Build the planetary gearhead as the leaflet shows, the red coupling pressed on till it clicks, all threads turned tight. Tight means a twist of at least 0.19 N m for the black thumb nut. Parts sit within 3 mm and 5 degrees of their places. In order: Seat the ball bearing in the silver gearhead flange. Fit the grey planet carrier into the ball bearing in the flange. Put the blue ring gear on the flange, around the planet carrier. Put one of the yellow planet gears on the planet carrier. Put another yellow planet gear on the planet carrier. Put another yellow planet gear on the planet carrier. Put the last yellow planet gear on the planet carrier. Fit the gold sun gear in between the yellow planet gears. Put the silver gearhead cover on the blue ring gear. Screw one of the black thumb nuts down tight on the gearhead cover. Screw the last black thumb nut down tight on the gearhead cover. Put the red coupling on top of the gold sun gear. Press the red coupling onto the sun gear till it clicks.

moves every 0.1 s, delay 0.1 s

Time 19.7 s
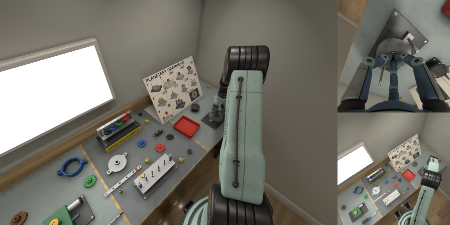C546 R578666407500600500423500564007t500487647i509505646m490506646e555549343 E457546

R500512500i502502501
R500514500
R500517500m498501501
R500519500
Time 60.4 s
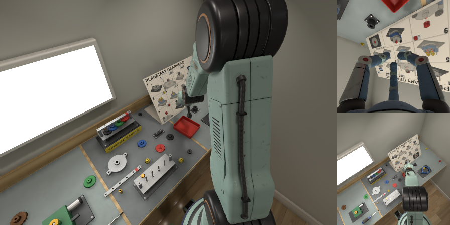C546 R524635404496572570408471525020t500482647i516509646m485509647e528519310 E457546

hold
hold
B500498500
B499495500
B499492500
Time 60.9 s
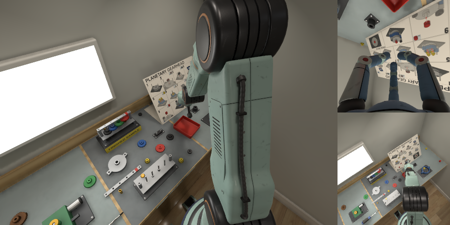C546 R524635405496572570408471525020t500482647i516509646m485509647e528519311 E457546

B499489500
B498485501
B497482501
B497479500
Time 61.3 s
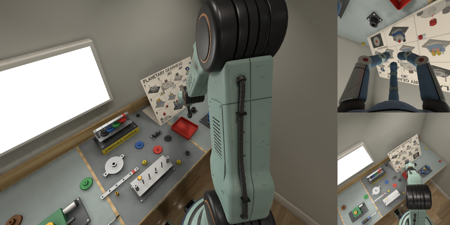C546 R524635405496572570408471525020t500482647i516509646m485509647e528519310 E457546

B497476500
B497474501
B497472501
B496470501
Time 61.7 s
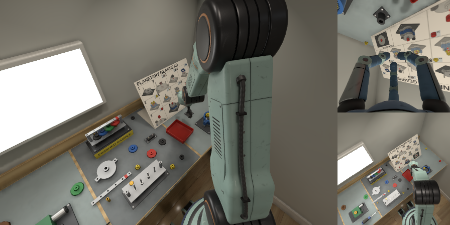C546 R524635404496572570408471525020t500482647i516509646m485509647e528519310 E457546

B496468501
B496465501
B496464500
B495463500
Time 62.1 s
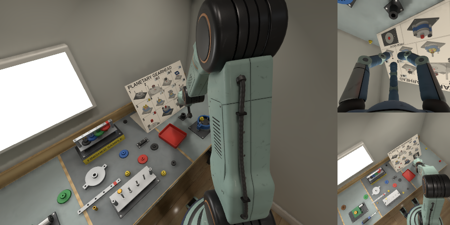C546 R524635405496572570408471525020t500482647i516509646m485509647e528519311 E457546

B495462501
B495462501
B495462501
B495461501
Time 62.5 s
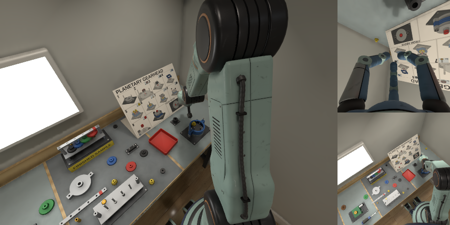C546 R524635404496572570408471525020t500482647i516509646m485509647e528519310 E457546

B495461501
B495462501
B496464501
B496465501
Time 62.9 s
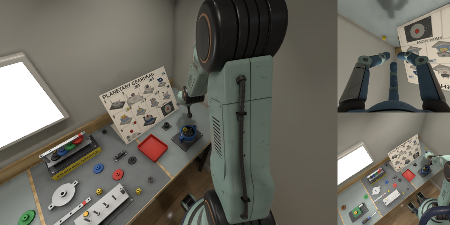C546 R524635404496572570408471525020t500482647i516509646m485509647e528519310 E457546

B496466501
B496467501
B496470501
B496472500
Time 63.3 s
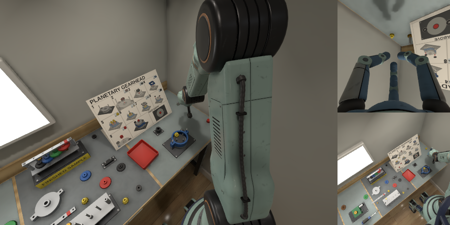C546 R524635404496572570408471525020t500482647i516509646m485509647e528519310 E457546

B497475500
B497477501
B497480501
B498483500
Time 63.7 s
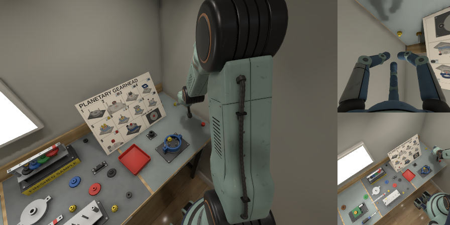C546 R524635404496572570408471525020t500482647i516509646m485509647e528519310 E457546

B498486500
B499489500
B499492500
B499495500
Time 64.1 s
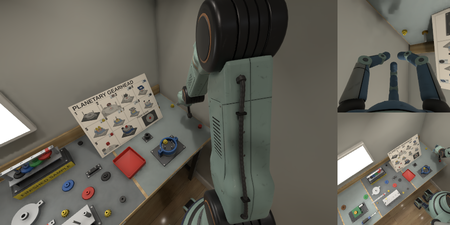C546 R524635404496572570408471525020t500482647i516509646m485509647e528519310 E457546

hold
hold
hold
hold
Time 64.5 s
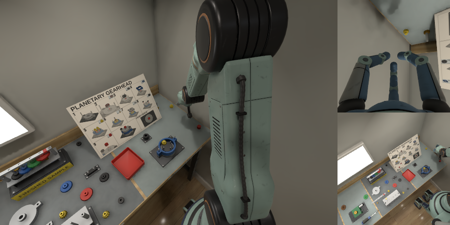C546 R524635404496572570408471525020t500482647i516509646m485509647e528519310 E457546

hold
R494507511
R487516523499499501500
R482523534491498500500
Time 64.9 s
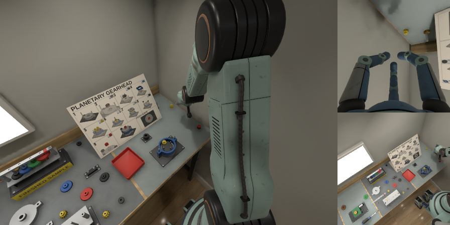C546 R523636407496572570408471525020t500482647i516509646m485509647e527520313 E457546

R478525539481498498500
R478525538474500494500
R481524535471500490500
R484525531473500490500
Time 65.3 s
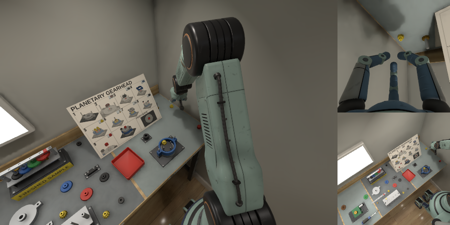C546 R514647422498587549406481530020t500482647i516509646m485509647e523533328 E457546

R485527528477501491500
R488527521483501493500
R493523512491500495500
R497517505497500498500
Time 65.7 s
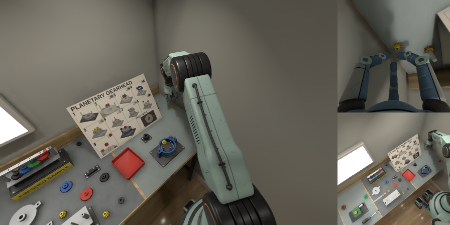C546 R508659432512598516406506533020t500482647i516509646m485509647e518559346 E457546

R498510502500500499500
R499506502
R499503501500500500500
hold
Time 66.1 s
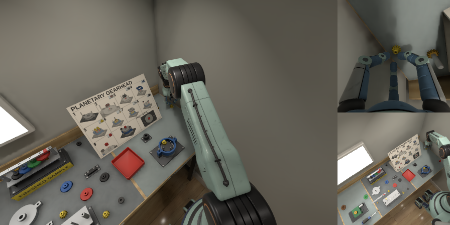C546 R508665434514598513406510532020t500482647i516509646m485509647e517566350 E457546

R500499500
hold
hold
hold
R501507500
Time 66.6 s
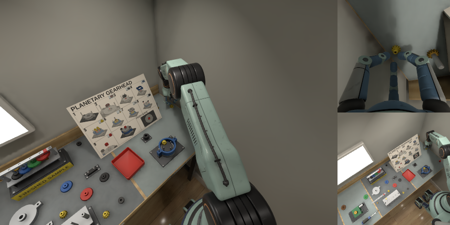C546 R507665434514598513406509532020t500482647i516509646m485509647e517566350 E457546

R501514500
R500516500
R500513500
R500508500
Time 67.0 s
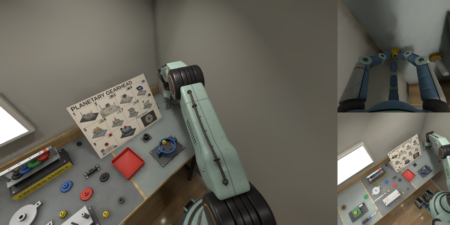C546 R508670434514598513406509533020t500482647i516509646m485509647e516569350 E457546

hold
hold
R500500500t500505500i496498500m505497500
hold
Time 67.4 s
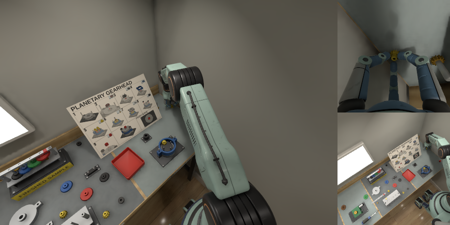C546 R508672434514598513406509532020t500482647i516509646m485509647e516570351 E457546

Rt500505500i496498500m505497500
Rt500505500i496498500m505497500
Rt500502499i498498499m504498498
Rt500505497i493496496m508496495
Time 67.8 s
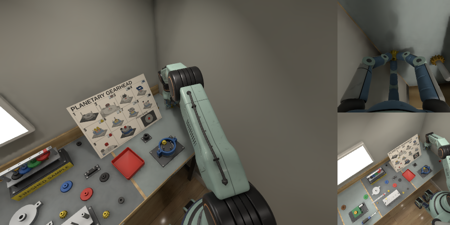C546 R508672434514598513406509532011t500487648i513508647m489506648e516570351 E457546

Rt500508495i489494493m511494492
Ri492496496m508494495
R499500499
R496500495
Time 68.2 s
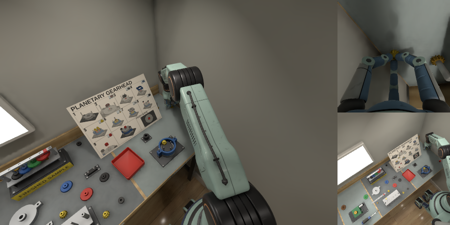C546 R508672434514598513406509533008t500488646i511507646m491506646e516570351 E457546

R493500490i493495496m508494495
R492500487
R492501487
R492500488i492495496m508493495
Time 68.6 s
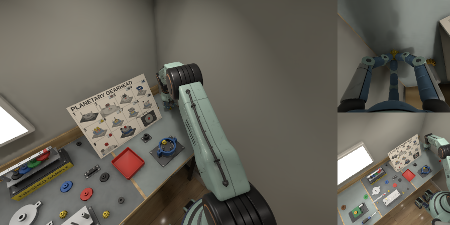C546 R505672429514598513406509533007t500488646i511506646m491506646e515567349 E457546

R492500489t500505497i494496496m506495496
R495500493t500502499i498499499m502498499
Rt500499500i501501500m499501500
R500501500t500497500i503502500m497502500
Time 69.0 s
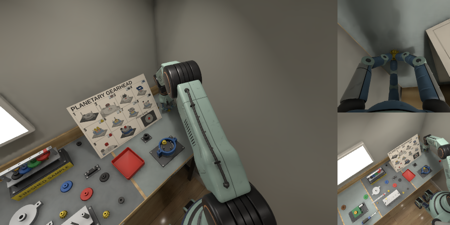C546 R502672426514598513406509532009t500487646i512507646m490506646e513563347 E457546

Rt500497500i503502500
Rm498501500
Ri501500500m498501500
Rt500499500m498501500
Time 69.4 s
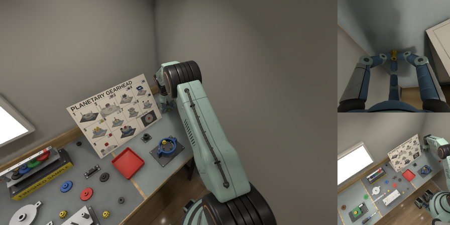C546 R502672426514598513406509532015t500484646i514508646m487508646e513563347 E457546

R500500500499500501500
R501500501496500504500
R502499501493500507500
R502499501492500509500t500499500m499500500
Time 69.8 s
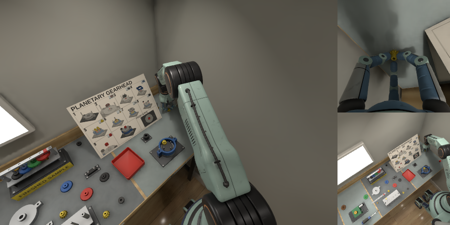C546 R502672426510599508406507532017t500484646i514508646m486509646e514564348 E457546

R502499501493500509500i501501500
R501500501495500506500i501501501
hold
hold
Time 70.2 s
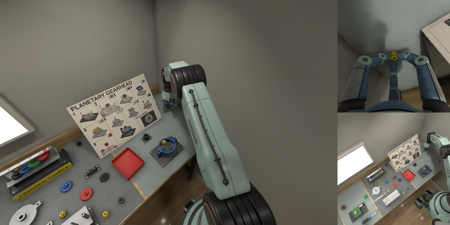C546 R502671426500600500405500532018t500483646i515509646m485509646e518568351 E457546

hold
hold
R500501500501494500500
R500502499501488500500
R500503499500487499500
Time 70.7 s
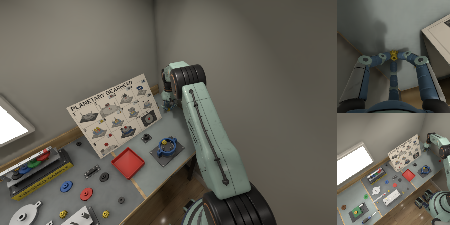C546 R502672426500600500404500529019t500483646i516509647m485509646e518568351 E457546

R500503500500489499500
R500502500500494500500
hold
hold
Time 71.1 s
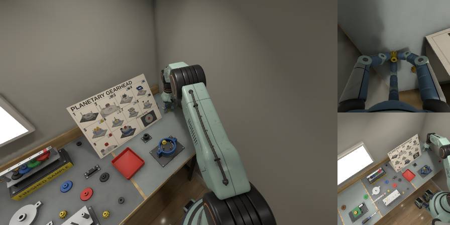C546 R502673426500600500401500514019t500483646i516509647m485509646e518568351 E457546

Rt500504500i495498500m503498500
hold
Rt500504501i495497500m503498501
Rt500502500i495497499m499501500
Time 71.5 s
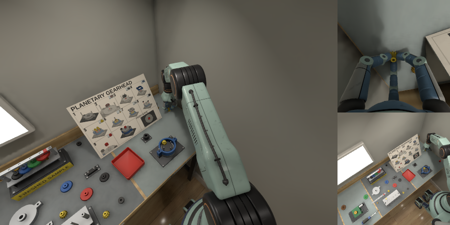C546 R502673426500600500401500514013t500486646i512508647m487508647e518568351 E457546

Rt500501499i498498499m501499499
Rt500505497i494496496m507496496
Rt500508496i490494494m511494495
Rm511494495
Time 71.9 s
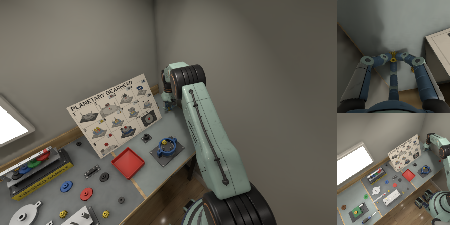C546 R502673426500600500401500514012t500486646i512506647m487508647e518568351 E457546

hold
Rm511494494
Ri489494494
hold
Rt500508496i488494493m512493494
hold
Rt500509496i488493493m512493493
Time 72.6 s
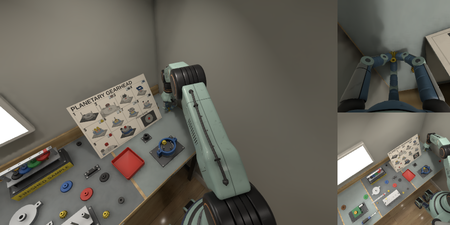C546 R502673426500600500401500514012t500487646i512506647m487508647e518568351 E457546

R500498499t500510495i486492492m514492492
R500487499501500500500t500511495i485492491
R500474499504500500500i487493492m512492493
R500462495515500500500i489494494
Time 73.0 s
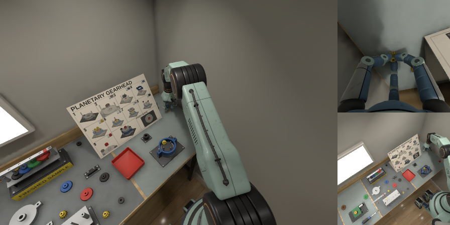C546 R502671425500600501401500514008t500487646i509505646m489507646e518566350 E457546

R500457488526500501500
R500459481531500505500
R500467475532500508500
R502476466531500509500
